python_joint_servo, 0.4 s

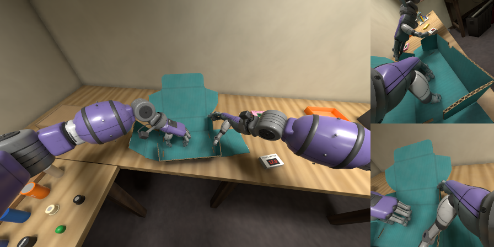R joints 84 62 -79 113 57 -29 81, 507 -105 75, -3 72 -70, 99 -5 -10, 96, tips 15 -37 106, 21 129 107, 3 130 109, -12 130 105. L joints 87 38 -77 96 88 -55 -34, 476 33 17, 0 -1 -100, -11 99 -1, 46, tips 17 -15 124, 22 -76 125, 4 -76 125, -12 -77 121. Torso joints 439. Base. Head 0 46. Camera 161 0 474, 69 0 -72, 0 -100 0
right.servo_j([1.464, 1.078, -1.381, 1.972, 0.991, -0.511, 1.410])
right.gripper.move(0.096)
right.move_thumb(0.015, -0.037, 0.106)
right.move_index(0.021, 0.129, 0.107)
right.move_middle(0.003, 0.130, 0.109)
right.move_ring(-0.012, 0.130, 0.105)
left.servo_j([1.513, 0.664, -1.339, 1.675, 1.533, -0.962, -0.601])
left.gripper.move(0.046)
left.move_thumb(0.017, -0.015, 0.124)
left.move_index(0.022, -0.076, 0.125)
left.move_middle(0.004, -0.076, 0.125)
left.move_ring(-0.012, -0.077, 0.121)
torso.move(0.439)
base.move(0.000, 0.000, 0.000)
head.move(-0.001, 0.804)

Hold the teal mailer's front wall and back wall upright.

right.servo_j([1.431, 1.102, -1.362, 2.031, 0.929, -0.525, 1.467])
right.move_index(0.021, 0.129, 0.108)
right.move_middle(0.004, 0.130, 0.109)
right.move_ring(-0.012, 0.131, 0.105)
left.servo_j([1.489, 0.663, -1.343, 1.657, 1.534, -0.941, -0.630])
left.gripper.move(0.031)
left.move_thumb(0.016, -0.021, 0.124)
left.move_index(0.021, -0.075, 0.126)
head.move(0.000, 0.804)
